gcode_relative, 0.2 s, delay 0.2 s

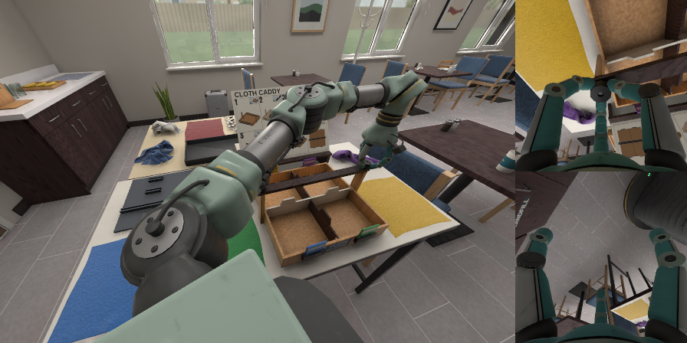R 335 -407 241, 0 0 -100, 0 100 0, 142, tips 0 -82 147, 71 41 147, -71 41 147. L 642 279 178, -1 0 -100, -100 4 1, 24, tips 0 18 144, 18 -9 145, -18 -11 145. Base. Head 58 40. Camera 71 71 547, 40 65 -64, 85 -53 0

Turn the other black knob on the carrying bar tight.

T2 G91 G1 X0.0 Y0.0 Z0.0 A-0.1 B-0.4 C-18.4 S8.9
T2 M100 (index) -0.2 -2.0 0.8
